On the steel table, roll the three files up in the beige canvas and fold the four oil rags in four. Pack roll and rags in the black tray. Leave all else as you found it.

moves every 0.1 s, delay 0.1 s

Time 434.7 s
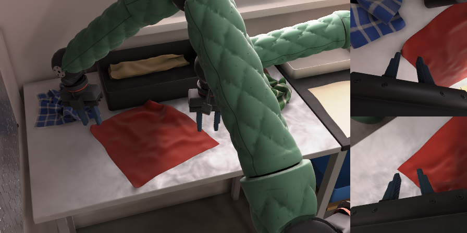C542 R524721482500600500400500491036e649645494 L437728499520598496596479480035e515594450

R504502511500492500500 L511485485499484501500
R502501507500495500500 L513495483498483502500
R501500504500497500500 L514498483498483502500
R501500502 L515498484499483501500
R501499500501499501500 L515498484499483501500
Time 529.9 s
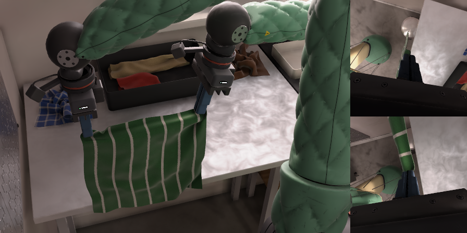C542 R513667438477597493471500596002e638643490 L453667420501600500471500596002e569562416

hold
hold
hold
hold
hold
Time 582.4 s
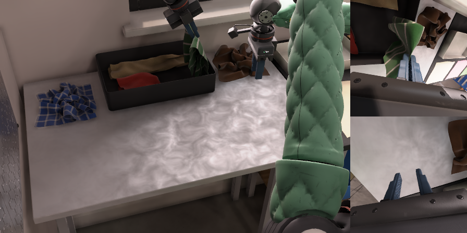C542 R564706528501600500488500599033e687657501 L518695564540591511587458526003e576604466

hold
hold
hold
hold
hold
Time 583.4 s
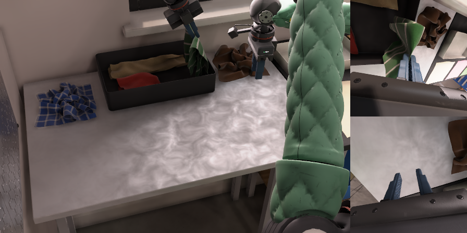C542 R564706528500600500488500599033e687658501 L518695564540591511587458526003e576604466

hold
hold
hold
hold
hold
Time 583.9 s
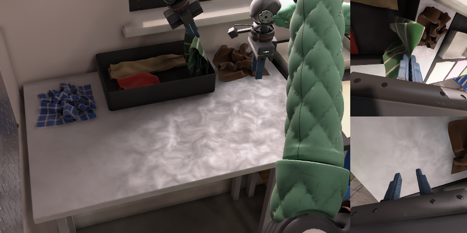C542 R564706528500600500488500599033e687658501 L518695564540591511587458526003e576604466

hold
L505500500501500497500
L509503502502500495500
L513506503502499494500
L513509503502499494500e496517513
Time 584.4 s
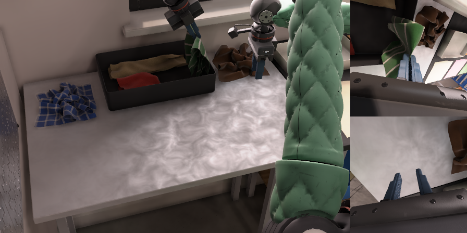C542 R564706528500600500488500599033e687658501 L520696565544589513585454525003e575604466

L509513502502500495500e500524517
L503515500501500496500e496524517
L497515497501500497500
L491513495
L488510495
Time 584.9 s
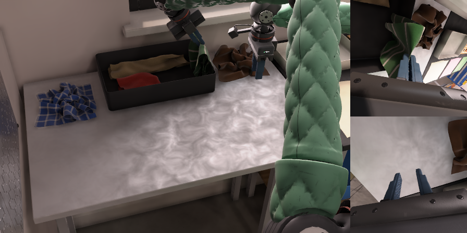C542 R564706529500600500488501599033e687658501 L522704566551585515581447524003e574609470

L486509494
L486510494
L486510495e489521514
L486510495e495527517
L487510495e494525515
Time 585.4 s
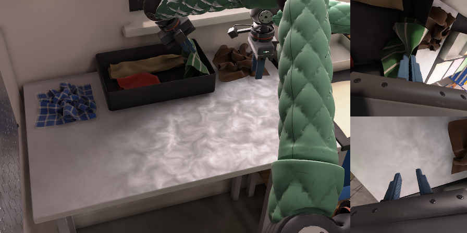C542 R564706528501600500488500599033e687658501 L514710564551585515581447524003e571614474

L488511495e489520512
L488511494500500501500e487517510
L488512494499500502500e487516510
L489512495e487517511
L490510496500500501500e487517510
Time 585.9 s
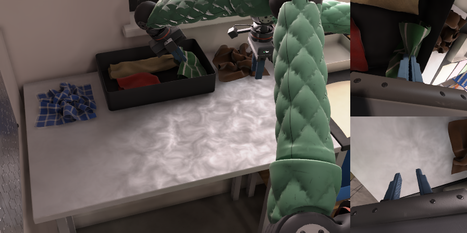C542 R564706528500600500488500599033e687657501 L506718561549586514582449525003e568619477

L491509496500500501500
L494506497
L496503497500500501500
L498501498
hold
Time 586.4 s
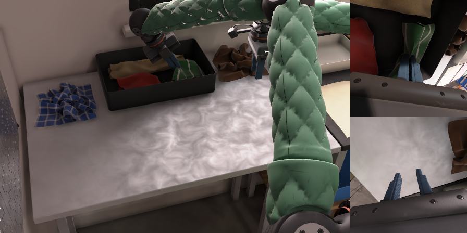C542 R564706528500600500488500599033e687658501 L502722560548587514583450525003e566621478

hold
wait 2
L499500498
L497503498500500499500
L494507497501500498500
L492509497501500498500e489521511
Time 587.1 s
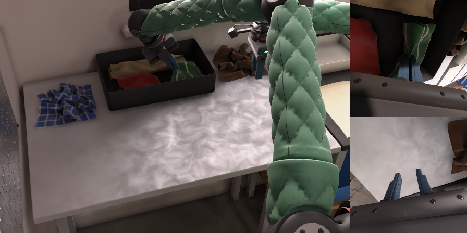C542 R564706528500600500488500599033e687658501 L501724560549586514583449524003e564622479

L491509496501500498500e494528514
L493510497e493526513
L494511497501500498500
L494510497
L494510497500499498500e487521509
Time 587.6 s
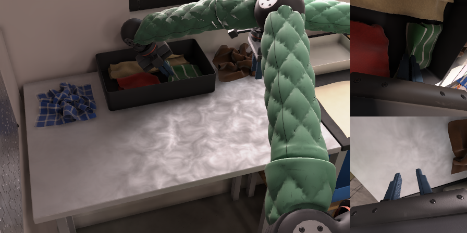C542 R564706528500600500488500599033e687657501 L496730559552584515581446524003e561629482

L495508498500500498500e491525510
L497506498501500498500e494524509
L499503498e497521508
L500500498
hold
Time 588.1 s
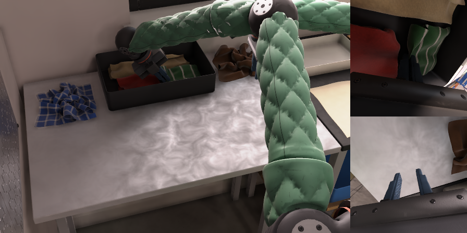C542 R564706528500600500488500599033e687658501 L494734558554583516579444524004e561634484

hold
hold
L501499499500500500515
hold
hold
hold
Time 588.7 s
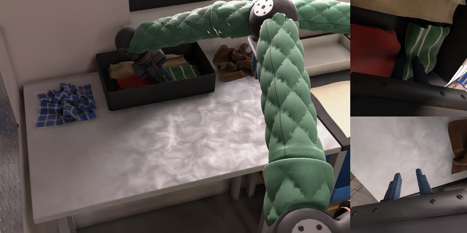C542 R564706528500600500488500599033e687658501 L494735558554583516579444524018e561635484

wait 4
L496496498
L491492496500500501500
L486487495499500502500
L485483494499500504500
L487479495498500507500
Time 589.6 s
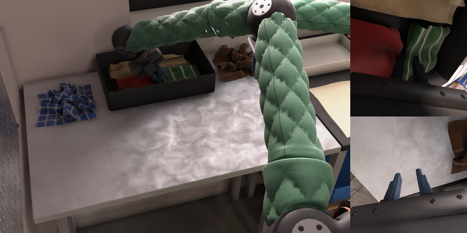C542 R564706528501600500488500599033e687658501 L489731557552584515580446524018e559633484

L492477496497500509500
L498475498497500510500
L504476500497500510500
L508476501497500510500
L510477501497500509500
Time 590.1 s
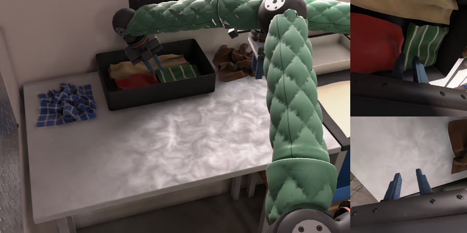C542 R564706528500600500488500599033e687658501 L487720556538592511588461527019e569630482

L510477501498500508500
L510477501498501508500
L511477502497501509500
L510477501497500509500
L510479501498500508500
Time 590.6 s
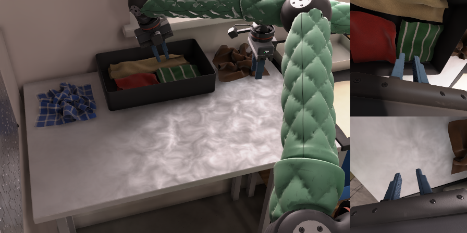C542 R564706528501600500488500599033e687658501 L492709557523597506593477527019e582629480

L508482500498500506500
L506487500499500504500
L504490500499500503500
L503494500499500502500
hold
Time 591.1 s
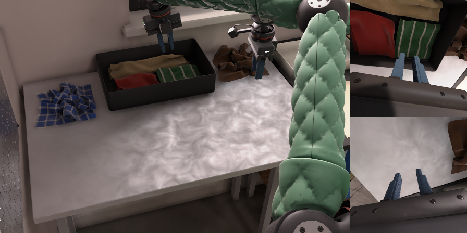C542 R564706528500600500488500599033e687658501 L495702558514599504595486528019e588629479

L501498499
hold
L500499498500500500514
L500505499500500501500
L499513499500500502500e493510506
L498521499500500503500e489504505
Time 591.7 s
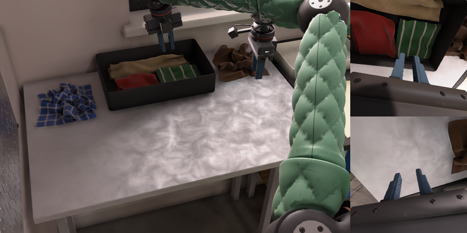C542 R564706528500600500488500599033e687658501 L495704558513599503595487528033e588630479

L496526499500500503500e483498503
L496528499499500503500e483501504
L496529499499500504500e483505506
L496529499499500504500e481503505
L498528499500500503500e483506506
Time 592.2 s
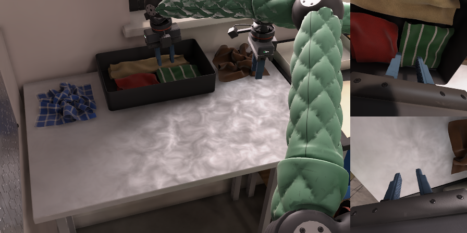C542 R564706528500600500488500599033e687658501 L492719558507600502596493528033e582626478

L499524499500500502500e484508506
L499522498500500502500e484508506
L500515499e487509506
L501509499500500501500
L501504499
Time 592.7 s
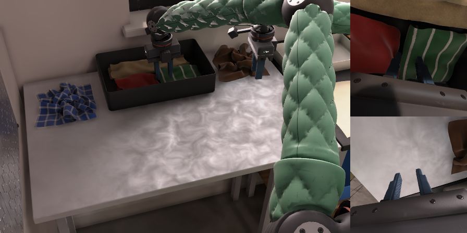C542 R564706528500600500488500599033e687658501 L491731558504600501596496528033e578626479

hold
L501498499
hold
L501498499500500500503
L501501499e491508505
L502504499e489507505
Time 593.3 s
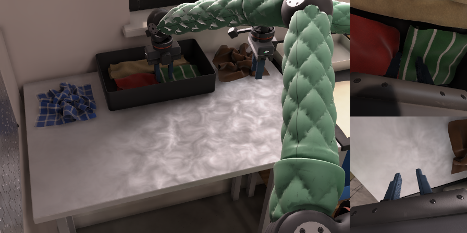C542 R564706528500600500488500599033e687658501 L491733558503600501596497528034e577626479

L502505499e490509506
L502505499
L502503499
hold
hold
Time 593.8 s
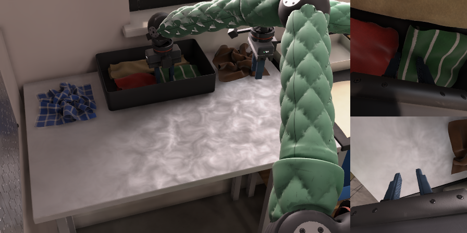C542 R564706528500600500488500599033e687658501 L492736558503600501596497528035e576626479

hold
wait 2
L501501499e491509505
L501504500e488508505
L501503499e490509506
Le493510506
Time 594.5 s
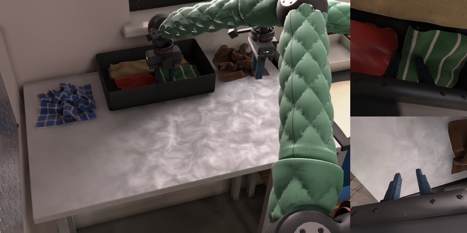C542 R564706528500600500488500599033e687658501 L492737558503600501596497528035e575625479

L501499499
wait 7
L501500499
hold
hold
hold
hold
hold
L501500499500500500493
L502500499
L503500499
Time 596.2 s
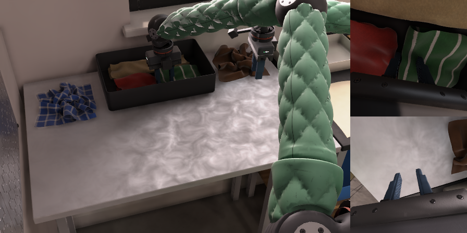C542 R564706528500600500488500599033e687658501 L492737558504600501596496528035e574625479

L503499500500500501493
L503499500
L504500500500500500493
L504500500
L504500500500500500493
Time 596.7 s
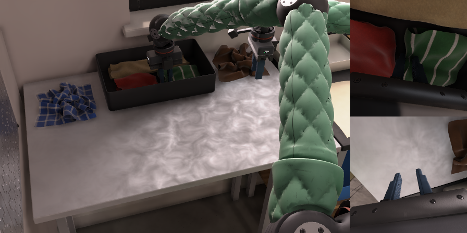C542 R564706528500600500488500599033e687658501 L493737559503600501596496528017e575625479

L504500499
L504500499500500500496
L504500500e494508505
hold
hold
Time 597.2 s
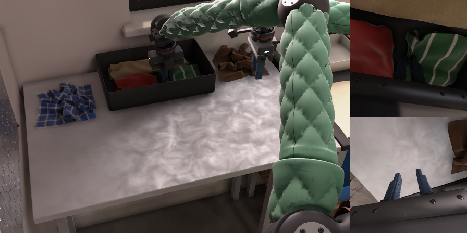C542 R564706528500600500488500599033e687657501 L494737559503600501596496529010e575624479

L501500499500500500497
L501500499500500500497
L501500499500500500497
L501500499501500500497
L501500499501500500497
L501500499500500500497
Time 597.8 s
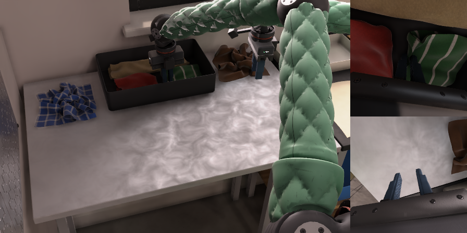C542 R564706528500600500488500599033e687658501 L494737559504600501596496529009e575624479

L501500499500500500497
hold
L502500499500500501497
hold
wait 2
L502494499500501498500
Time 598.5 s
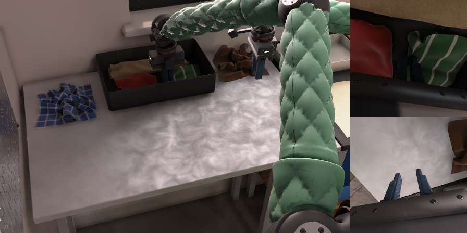C542 R564706528500600500488500599033e687658501 L494737559503600501596497529008e576624479

L505487499501501496500
L507479500502500495497
L510474501502500494500
L513472502502500493500
L515473502502500493500
